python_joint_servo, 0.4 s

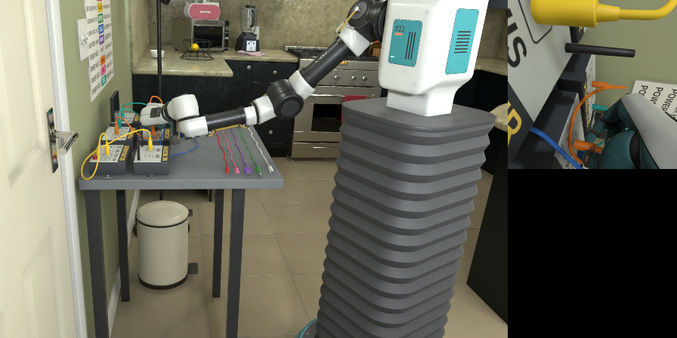R joints 27 28 48 -44 -55 26, 473 -659 914, -36 -73 -58, 86 -50 11, 1, tips 12 36 124, 16 58 125, 6 45 65, -10 41 59, -22 40 53. Torso joints 415. Base. Camera 1059 762 1338, -55 -76 -34, -82 56 6
arm.servo_j([0.474, 0.490, 0.834, -0.766, -0.958, 0.450])
arm.gripper.move(0.001)
arm.move_thumb(0.012, 0.036, 0.124)
arm.move_index(0.016, 0.058, 0.125)
arm.move_middle(0.006, 0.045, 0.065)
arm.move_ring(-0.010, 0.041, 0.059)
arm.move_little(-0.022, 0.040, 0.053)
torso.move(0.415)
base.move(0.000, 0.000, 0.000)

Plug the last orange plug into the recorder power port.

arm.servo_j([0.475, 0.490, 0.833, -0.767, -0.959, 0.449])
arm.gripper.move(0.011)
arm.move_thumb(0.015, 0.029, 0.124)
arm.move_index(0.015, 0.065, 0.125)
arm.move_middle(0.006, 0.044, 0.071)
arm.move_ring(-0.010, 0.040, 0.066)
arm.move_little(-0.021, 0.039, 0.058)
